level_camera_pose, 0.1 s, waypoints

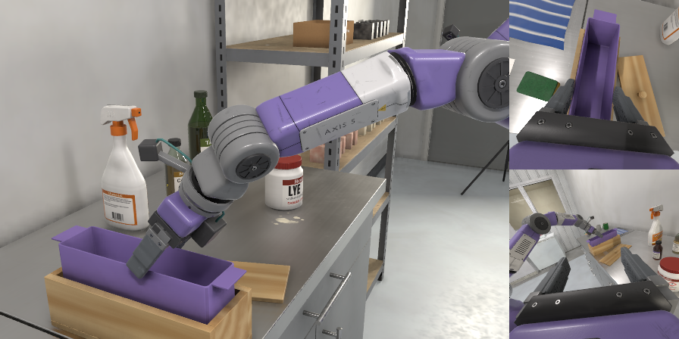R 342 170 1022, -76 7 -65, -64 10 76, 94. L -137 340 629, -55 79 28, 46 0 89, 71. Camera 481, 0 33 95, 100 0 0
R586543506424507435436510576094 L466585407445579528546500589071

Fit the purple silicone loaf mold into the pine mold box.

L466590407445579528546500589069
